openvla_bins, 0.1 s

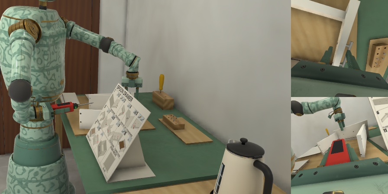R -404 54 1656, 89 -14 43, 45 38 -81, 42. L -76 11 1774, -4 96 28, 100 4 2, 44. Base. Camera 644, 7 -96 -28

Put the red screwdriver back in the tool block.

138 119 123 133 128 128 74 128 117 125 128 128 128 101 128 128 128
